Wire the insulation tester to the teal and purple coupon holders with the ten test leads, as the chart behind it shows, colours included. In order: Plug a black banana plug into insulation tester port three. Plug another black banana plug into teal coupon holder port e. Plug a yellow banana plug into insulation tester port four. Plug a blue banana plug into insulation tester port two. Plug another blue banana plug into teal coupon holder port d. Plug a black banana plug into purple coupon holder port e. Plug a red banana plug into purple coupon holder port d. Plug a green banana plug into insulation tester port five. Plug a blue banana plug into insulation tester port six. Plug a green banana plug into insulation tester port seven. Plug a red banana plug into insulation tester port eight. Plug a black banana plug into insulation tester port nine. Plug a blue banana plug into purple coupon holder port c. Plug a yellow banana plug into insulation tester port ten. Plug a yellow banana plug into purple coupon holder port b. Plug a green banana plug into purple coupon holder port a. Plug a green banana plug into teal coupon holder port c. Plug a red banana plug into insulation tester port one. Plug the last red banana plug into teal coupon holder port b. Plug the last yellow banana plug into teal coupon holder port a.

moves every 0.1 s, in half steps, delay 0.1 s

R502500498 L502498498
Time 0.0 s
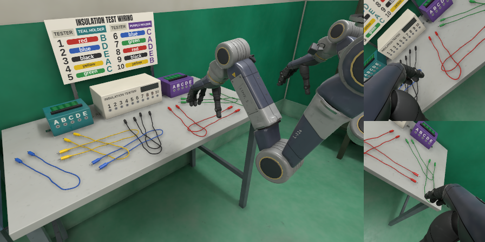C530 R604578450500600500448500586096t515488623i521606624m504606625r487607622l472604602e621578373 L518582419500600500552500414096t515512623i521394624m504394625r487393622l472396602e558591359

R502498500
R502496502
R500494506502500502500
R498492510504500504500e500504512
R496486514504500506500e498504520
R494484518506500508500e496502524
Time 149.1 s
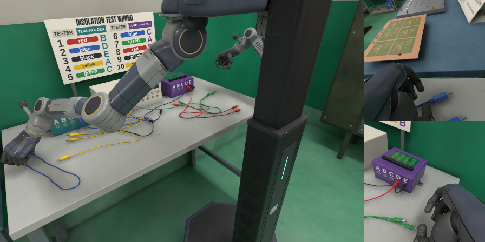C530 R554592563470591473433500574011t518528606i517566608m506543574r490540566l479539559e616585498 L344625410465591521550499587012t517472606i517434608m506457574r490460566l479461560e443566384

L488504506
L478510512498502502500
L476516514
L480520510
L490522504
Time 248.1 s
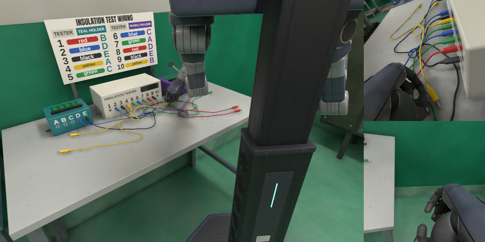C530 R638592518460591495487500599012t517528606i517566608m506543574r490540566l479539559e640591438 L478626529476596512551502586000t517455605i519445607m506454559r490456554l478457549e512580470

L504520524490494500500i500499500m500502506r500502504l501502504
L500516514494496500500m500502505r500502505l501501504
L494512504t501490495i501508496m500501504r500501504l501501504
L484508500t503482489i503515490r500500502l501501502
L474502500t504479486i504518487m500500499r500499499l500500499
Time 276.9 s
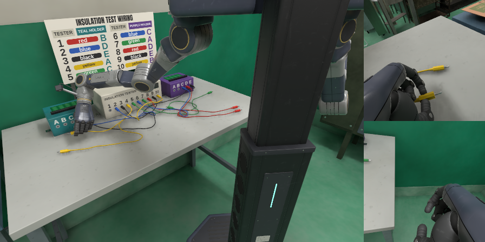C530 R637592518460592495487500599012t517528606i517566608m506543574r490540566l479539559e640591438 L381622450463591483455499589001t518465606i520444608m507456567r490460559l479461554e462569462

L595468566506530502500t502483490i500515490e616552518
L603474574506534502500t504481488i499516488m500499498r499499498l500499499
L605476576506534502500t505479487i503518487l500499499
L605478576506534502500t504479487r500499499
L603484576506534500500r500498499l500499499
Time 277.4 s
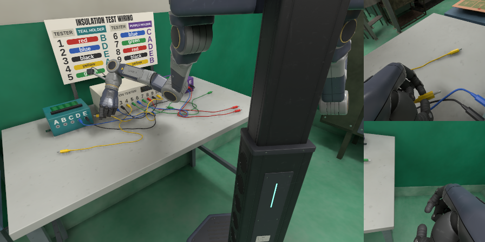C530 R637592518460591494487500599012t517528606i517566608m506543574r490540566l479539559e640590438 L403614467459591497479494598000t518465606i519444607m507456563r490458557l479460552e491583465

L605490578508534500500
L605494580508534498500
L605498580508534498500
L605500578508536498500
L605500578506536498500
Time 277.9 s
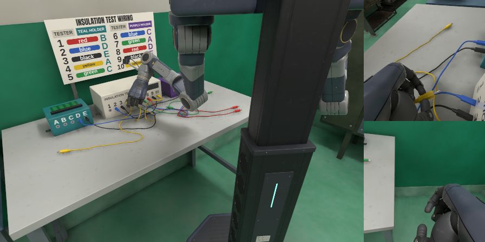C530 R637592518460591495487500599012t517528606i517566608m506543574r490540566l479539559e640590438 L436611492461590519516487598000t518465606i519444607m507455563r490457556l478458551e509589456

L605500580506534496500
L605502580508534496500
L605502578508536496500t503480487
L603504578506536494500t502479488i504520487
L603504578506534494500t503479487i505520486
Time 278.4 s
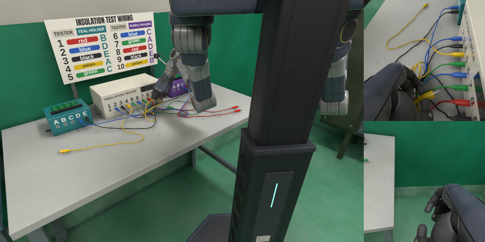C530 R638592518460591495487500599012t517528606i517566608m506543574r490540566l479539559e640590438 L466611515473589535547480586000t518465606i519444607m507455563r490457556l478458551e518589453

L603504578508534494500t502483490i504517489m500499499l500499500
L601504580508536494500t502487493i503513492m500499498r500499499l500499499
L597508580506534494500t501490495i502511494
L581516577504530494500m499500500
L539530567504520496500t503487492i503513492m500500501r500501500l501500501
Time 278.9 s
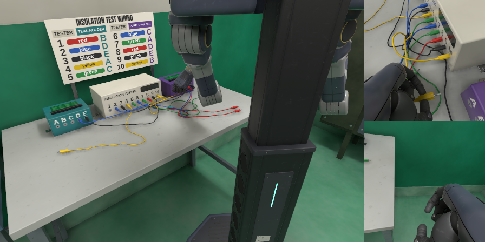C530 R637592518460591495487500599012t517528606i517566608m506543574r490540566l479539559e640590438 L492613536489588546569474567001t516465606i519444608m507454562r490456555l478458550e525585458

L503538556504510498500t504484491i503516490
L485538540502504498500t505482489i504518488r500501501
L482528526t506480487i505520486
L488512512t506478486i504522485
hold
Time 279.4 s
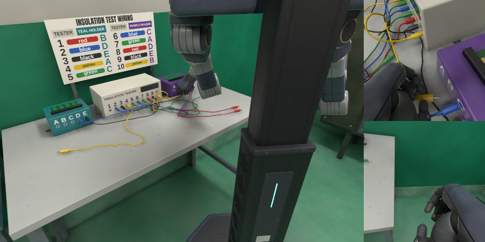C530 R637592518460591495487500599012t517528606i517566608m506543574r490540566l479539559e640590438 L498622552497588548577471557001t514465606i519443608m507454562r490457556l478458551e524580466

hold
Lt507477485
hold
L498500498
hold
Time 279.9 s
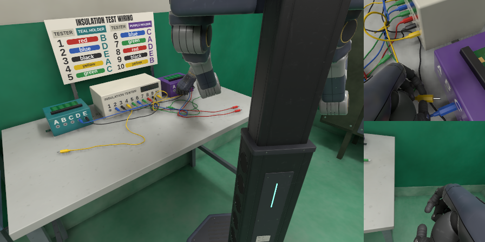C530 R638592518460591495487500599012t517528606i517566608m506543574r490540566l479539559e640590438 L497623553497587548577471557000t513465606i519444608m507454562r490457556l478458551e524580466

hold
hold
hold
hold
hold
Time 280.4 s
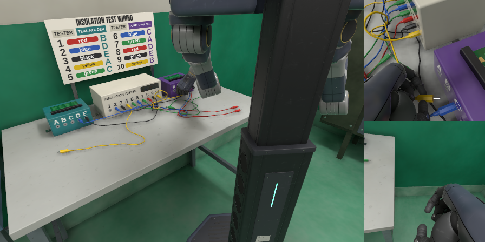C530 R638592518460591495487500599012t517528606i517566608m506543574r490540566l479539559e640590438 L497623553497587548577471557000t513464606i519444608m507454562r490457556l478458551e524580466

hold
hold
hold
hold
hold
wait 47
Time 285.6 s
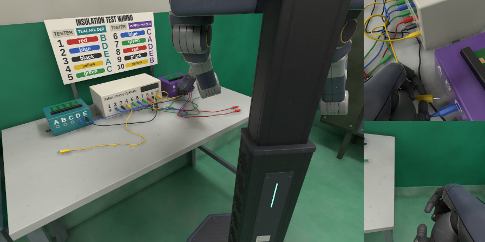C530 R638592518460591495487500599012t517528606i517566608m506543574r490540566l479539559e640590438 L497623552497587548577471557000t513464606i519444608m507454562r490457556l478458551e524580466

hold
Lt507480487i504520486
Lt506484491i503516490m500500499r499499499l500500499
Lt506488494i502512493
L496500498498496498500
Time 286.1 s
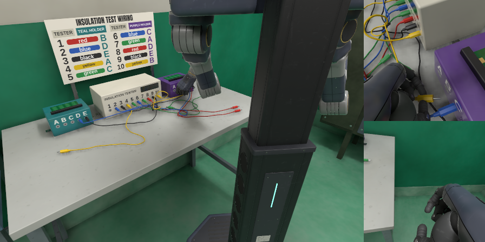C530 R638592518460591495487500599012t517528606i517566608m506543574r490540566l479539559e640590438 L497623552497587548577471557000t513465606i519444608m507454562r490457556l478458551e524580466

L490502498496492496500t505488494i502512494
L486502500496488496500t505486492i503514492m500500501
L486502500496486496500t505487493i502513493
L490500498498490496500t505488493i502512493
Lt504488494l500501501
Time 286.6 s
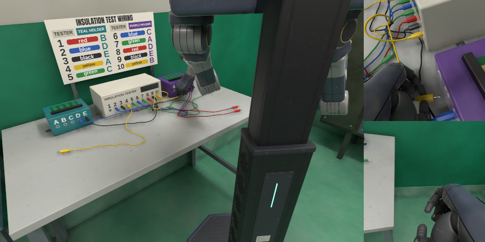C530 R638592518460591495487500599012t517528606i517566608m506543574r490540566l479539559e640590437 L495623553496589545571471564001t514465607i519444608m507454562r489456555l478458550e523577470

L498500498
hold
hold
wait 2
L496500498
hold
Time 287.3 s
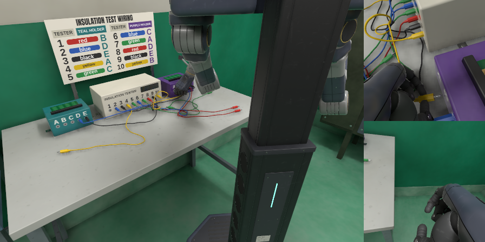C530 R638592518460591495487500599012t517528606i517566608m506543574r490540566l479539559e640590437 L494623553496589545570470565001t515466607i519444608m507454562r489456555l477458551e523577470

hold
L500498498
L502498500500500502500
L506496502
L502496504
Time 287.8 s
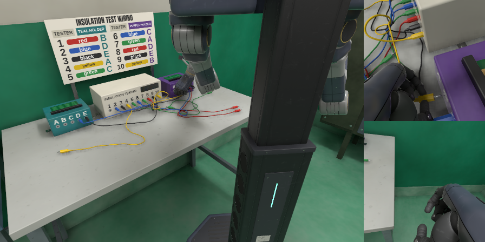C530 R638592518460591495487500599012t517528606i517566608m506543574r490540566l479539559e640590437 L494624553495589545570471565001t515466607i519444608m507454562r489456555l477458551e523577470

L498496506t504486493r500501501
L496496508502498502500t504484491i503515491
L496494508t505482489i504517489
L496494508502500502500t505480488i504518488
L498492508t505478486i504520486
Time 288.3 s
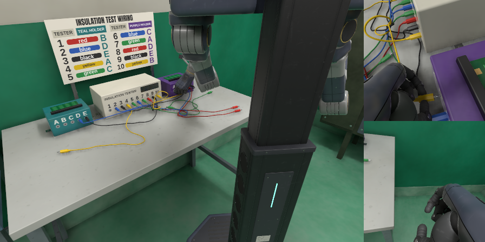C530 R638592518460591495487500599012t517528606i517566608m506543574r490540566l479539559e640590437 L494623555494589545570471566001t515465607i519444608m507454562r490457556l477459551e523575472

Lt506476485i505522484
L498494506502498500500
hold
hold
L496494510504498502500
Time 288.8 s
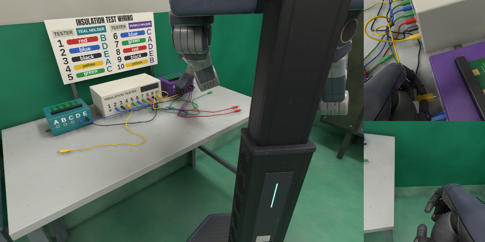C530 R638592518460591495487500599012t517528606i517566608m506543574r490540566l479539559e640590438 L494622555493589546570472566000t514464607i519444608m507454562r490457556l477459551e523574473

L494494518506496504500
L490492520504494502500
L490492520502494500500
L488494522
L486494522
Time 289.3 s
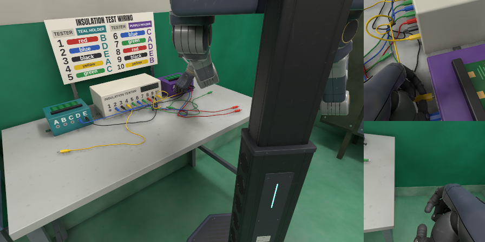C530 R638592518460591495487500599012t517528606i517566608m506543574r490540566l479539559e640590438 L493622557490588546567472569000t513463606i518443609m507454562r490457556l477459551e522572475

L486494520
L486494520504500502500
hold
hold
L492496512502504500500
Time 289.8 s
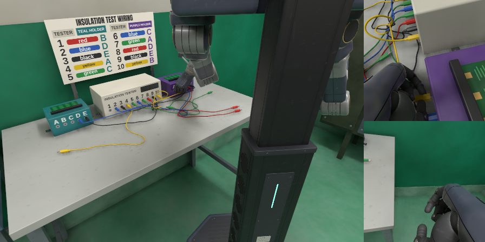C530 R638592518460591495487500599012t517528606i517566608m506543574r490540566l479539559e640590438 L493622558489588546567472569000t511463605i518443609m507454562r490457556l477459551e521571477

L498498504502506500500
L500498500502506500500
L500498498502506500500
L500498498
L500498498
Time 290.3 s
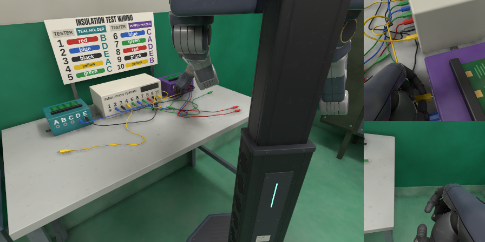C530 R637592518460591494487500599012t517528606i517566608m506543574r490540566l479539559e640590438 L493622558491587548569471566000t512463606i519444609m507454562r490457556l477459551e522573474

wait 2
Lt507480487i504521485m500501501
Lt506490494i502510492m500501505r500501504l502502502
Lt505503500i499496498m500501507r501502508l502503505
Lt504508500i498491499m500501510r500501506l501502508
Lt504509501i499490500r500501504
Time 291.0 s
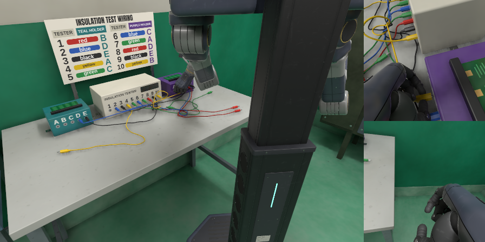C530 R638592518460591495487500599012t517528606i517566608m506543574r490540566l479539559e640590437 L493622558491587548570471566000t514464606i518442608m507456567r490459560l479461553e522574474

Lt502508501i499492500m500501504r500500504
Lt501503500i500498500m499500502r500500504
Lr500500505
Lt499499500i500502500
hold
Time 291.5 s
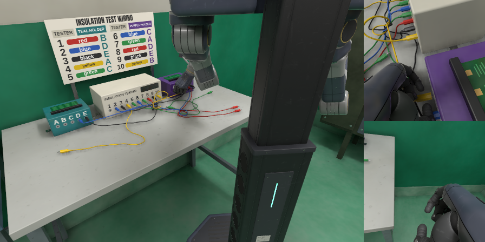C530 R638592518460591495487500599012t517528606i517566608m506543574r490540566l479539559e640590437 L493621558491587548570471565013t518473606i518433608m506457574r490460568l478461559e522574474

L500500496500504500500r500500501
L502500492500510500500
L504500490500512500500r500500499
L504500490500514500500
L502500490500512500500r500500498
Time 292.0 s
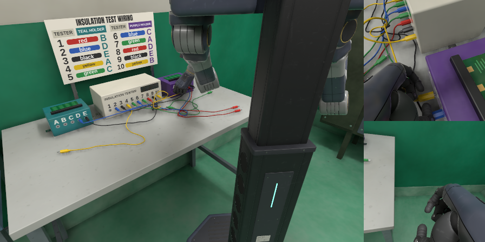C530 R638592518460591495487500599012t517528606i517566608m506543574r490540566l479539559e640590437 L494622557494587548573471561012t517472606i517434608m506457574r490460569l479461559e523576471

Lr500500498
Lm501500500
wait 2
Lt500495500i500505500
L500498498
Li501505500m499500500
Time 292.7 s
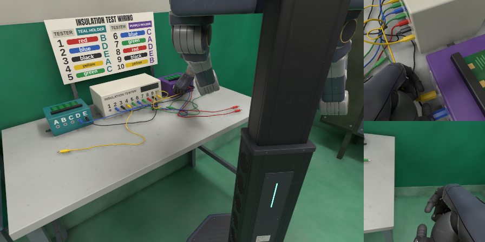C530 R638592518460591495487500599012t517528606i517566608m506543574r490540566l479539559e640590437 L494622556497588548577471557012t517472607i517434608m507457574r490460566l479461559e523578469

Li501505500
Lt500499500i500505500
Lt501498500i499500500
Lt501497500i500499500
Lt500497500
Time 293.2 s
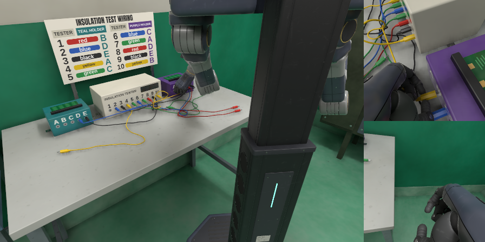C530 R638592518460591495487500599012t517528606i517566608m506543574r490540566l479539559e640590437 L495622556497587548577471558003t518466607i518440608m506457574r490460566l479461559e523578469

Lt500497500
Lt500494496i501509496m500500499r500500499l500500499
Lt502486490i503516490m501500497r500500497l501500497
Lt503480485i505522485
L498498500t503480486m500500497r500500497l501499497
L494498504500496500500m500500497r500500497l501499498
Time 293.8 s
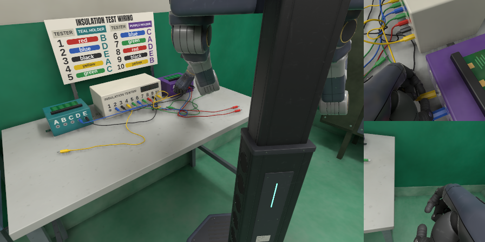C530 R638592518460591495487500599012t517528606i517566608m506543574r490540566l479539559e640590437 L495622556497588548577471557000t518464606i518442607m507456572r490460564l479461557e523578469

L492496506500494500500t503480487m500500497r500500497l501499498
L490496510502494500500m500500497r500500497l500500498
L488496514i505521486m500500497r500500497l500500498
L486494516502496500500
L484494516m500500497r500499497l500499498
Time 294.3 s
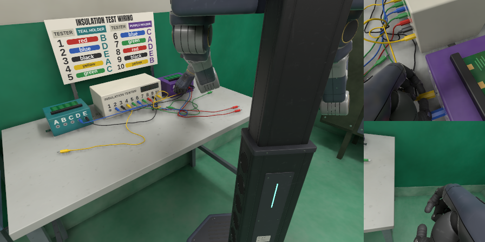C530 R638592518460591495487500599012t517528606i517566608m506543574r490540566l479539559e640590437 L494622556495588548574471560000t516462605i518441608m506456567r490460559l479460553e523576471

L484496516
L484496518t506480487m500500497
L484494518
L484494516m500499498r499499499l500499499
hold
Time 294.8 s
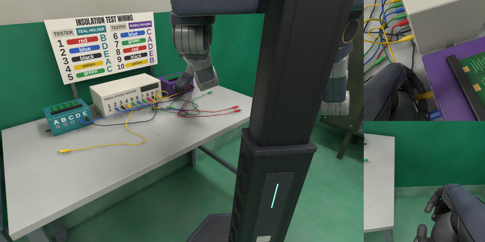C530 R638592518460591495487500599012t517528606i517566608m506543574r490540566l479539559e640590438 L493622558495588548574472561000t514462605i518441608m506456563r490459557l479459552e522574473

L490496506
L494496500502504500500r500498499
L498498494502506500500
L500500490500506500500
L502500490500504500500
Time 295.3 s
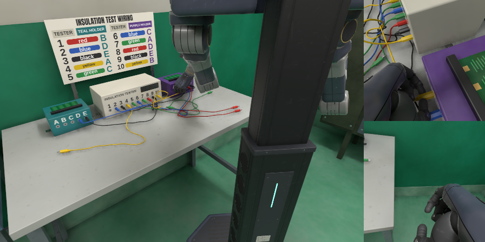C530 R637592519460591494487500599012t517528606i517566608m506543574r490540566l479539559e640590438 L493622557496587549576471559000t515463606i518442608m506455563r490457556l478458551e522576471

hold
hold
Li505521486
Lt504485491i504515490m500500503r500501502l500501501
Lt502498499i501503497m500501506r500501504l501502505
Lt501508501i499493499m500501510r500504507l500501506
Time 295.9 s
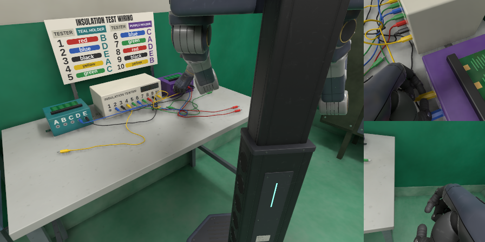C530 R637592518460591494487500599012t517528606i517566608m506543574r490540566l479539559e640591437 L494622557496587549576471558000t516463606i518442608m506455564r490457557l478459551e522577470

Lt501510502i499492500m500501508r500502508l501502507
Lt501510502i499491501m500500506r500501505
Lt500504500i499496501m500500504r500499503
Li500499500m500499503r500500501l500500501
L498496496t500500499i500501500r500500501
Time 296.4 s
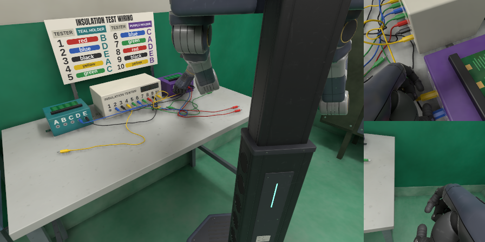C530 R638592518460591495487500599012t517528606i517566608m506543574r490540566l479539559e640590437 L494622557496587549576471558013t518473607i517433608m506457575r490460565l479461559e522577470

L498480488
L502462478498502502500i500501500
L525448464492510512500e522508482
L549448455486520520500m500500499
L560472475490542518500
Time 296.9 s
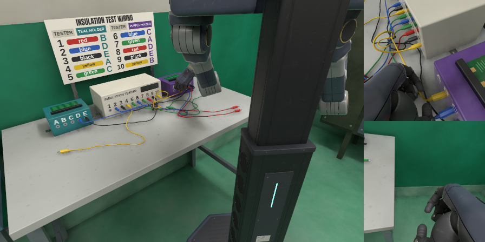C530 R637592518460591495487500599012t517528606i517566608m506543574r490540566l479539559e640590437 L498613551494589545581478554013t518472606i517434608m506456576r490460566l479461560e525579467

L558498505494564512500
L554510521496574510500
L552512525498574508500
L554512523500574508500
L556510523502574508500
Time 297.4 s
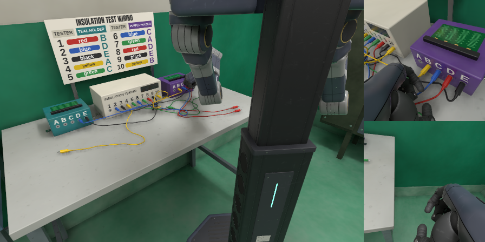C530 R638592518460591494487500599012t517528606i517566608m506543574r490540566l479539559e640590438 L514613553510591540600490497012t518472606i517434608m506456575r490460566l479461560e525585458

L556512523504574508500
L554514525504574506500
L550520525504572506500
L546526523506564504500
L528538514506542502500
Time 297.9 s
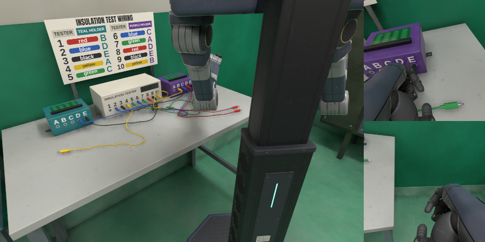C530 R638592518460591495487500599012t517528606i517566608m506543574r490540566l479539559e640590438 L531618560527592529575498434012t518472606i517434608m506456575r490460566l479461560e520589452

L510544502502518500500
L500528498
L498508498
hold
hold
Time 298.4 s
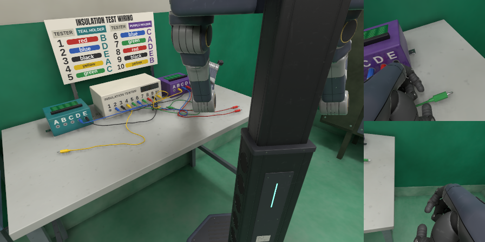C530 R638592518460591495487500599012t517528606i517566608m506543574r490540566l479539559e640590438 L534625561531592526565500424012t518472606i517434608m506456575r490460566l479461560e518590451

L508504510502502500500
L518512520502506500500
L518518522502506500500
L514522516500504500500
L508520508
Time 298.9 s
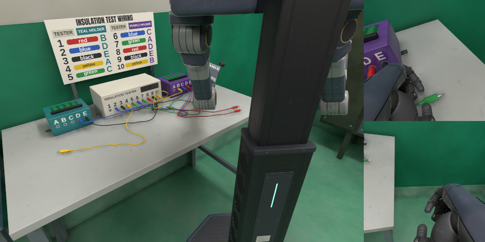C530 R638592518460591495487500599012t517528606i517566608m506543574r490540566l479539559e640590438 L537628565531591526563500422012t518472606i517434608m506456575r490460566l479461560e519589454

L500518500
L498512498
hold
Lt500499500
hold
Lt500496500i501504500
Lt500495500i501505500
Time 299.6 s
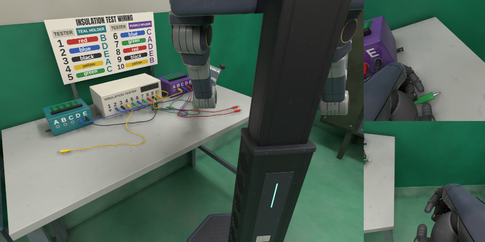C530 R638592518460591495487500599012t517528606i517566608m506543574r490540566l479539559e640590437 L538632566531591526562501422012t518472606i517434608m506456575r490460566l479461560e519588455

hold
Li500505500
Li500505500
Lt499498500
Li500500501
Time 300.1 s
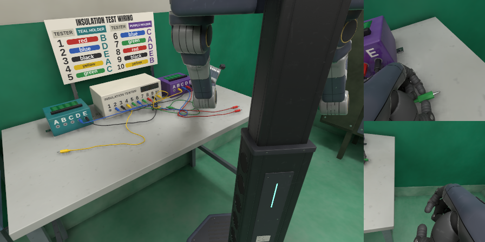C530 R638592518460591495487500599012t517528606i517566608m506543574r490540566l479539559e640590438 L538632566532591526562501422004t518467606i518441608m506456575r490460566l479461560e519588455

Lt500494497i501506497m500500498r500500499l500500499
L498502496t501486492i503514491m500500497r500500497l501500497
Lt503480488i505520486m500500497
L498498498t502485491i503515490m500500497r500500497
L498484498t501487494i502513494m500500497r500500497l501499497
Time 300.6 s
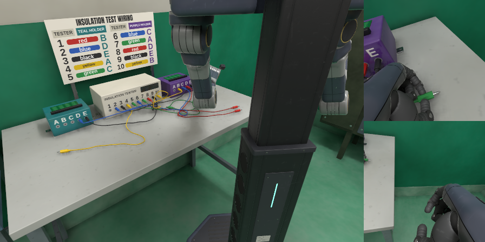C530 R638592518460591495487500599012t517528606i517566608m506543574r490540566l479539559e640590438 L538632566531591526562500422000t518465605i519443607m507456572r490460564l479461558e519588455

L496464496500498498500t501491496i502509496m500500497
L486438488500486496500m500500497r500500497
L472426478496470496500m500500497r500500497l500500498
L453436467494452494500t502490494i500510494m500500497l500500498
L439454457492436490500t502487493i501512493m500500497r500499497l500500498
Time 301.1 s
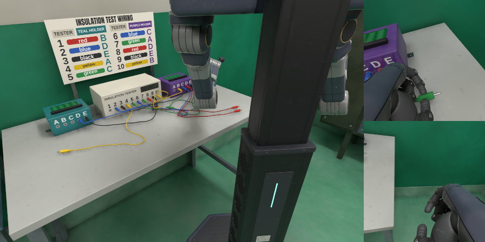C530 R638592518460591495487500599012t517528606i517566608m506543574r490540566l479539559e640590438 L535620564530591528571498429000t518465606i520443607m507456567r490460560l479460554e520588454

L433470453492428486500t502485491i502514491m500500497l500499498
L433480455494426486500t502483490i503516490
L433490455496426488500t503481488i504517488m500499498r499499499
L433496453498426488500t503479487i504519487l500499499
L433500453500428486500r499498499
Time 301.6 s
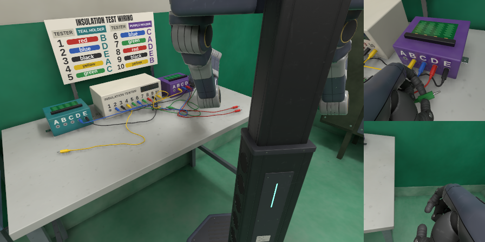C530 R638592518460591495487500599012t517528606i517566608m506543574r490540566l479539559e640590438 L518613553519590539598485487000t518465606i519444607m507456563r490459557l479459551e523587454

L433502455502428486500
L431506459504428486500
L433512469504434488500t502481488i504518488
L442526495502456494500t502483490i503516490
L454538521502478496500t501488493i502512493m500499499r500499499l500499499
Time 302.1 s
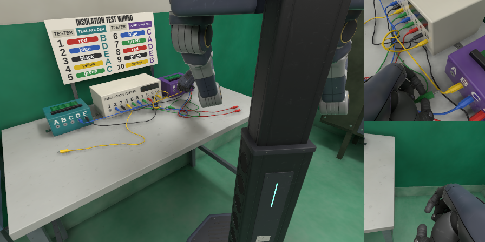C530 R638592518460591495487500599012t517528606i517566608m506543574r490540566l479539559e640590438 L501614543503588548585473544000t518465606i519444607m507455563r490457556l478458551e524586457

L464540529t501492495i502509495
L476530524500498500500t501489494i501511493m500500499
L488516512t501485492i499515491m500501500l500501501
Li500514492
Lt501489495i499511495
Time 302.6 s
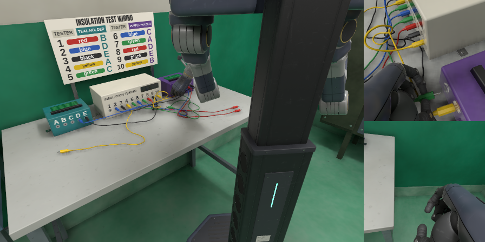C530 R638592518460591495487500599012t517528606i517566608m506543574r490540566l479539559e640590437 L491623548497587549576470557001t518465606i522444607m507455562r490456555l478457550e522583462

hold
hold
Li502511494
hold
L494498500
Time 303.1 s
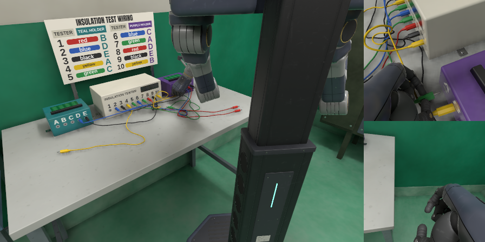C530 R638592518460591495487500599012t517528606i517566608m506543574r490540566l479539559e640590437 L491623548497587549576470557001t518466606i519444608m507455562r490456555l477458551e522583462

L488496504
L488496508
L490496510
L492496510
L492498510
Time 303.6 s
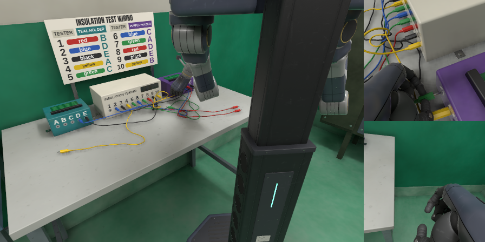C530 R638592518460591495487500599012t517528606i517566608m506543574r490540566l479539559e640590437 L489622550497587549576471557001t518466606i519444608m507455562r490456555l477458551e521582464

Lt501487494i502512493m500500501r500500501
Lt502485492i503514491
Lt502483491i502516490l501500500
L496496504t503481489i501518487
Lt504479487i504520486
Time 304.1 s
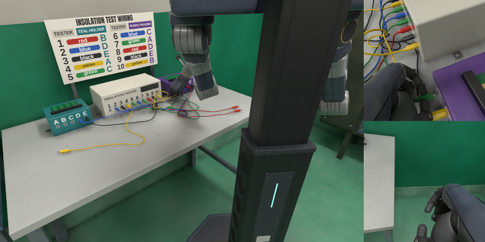C530 R638592518460591495487500599012t517528606i517566608m506543574r490540566l479539559e640590438 L488622551497587549576471557000t516465606i520444608m507455563r490456556l478458551e521581465

L496498502500498500500t504477485i504521484
L494496508500490500500
L492494512500482500500
L490492516502484500500
L490492516502490500500
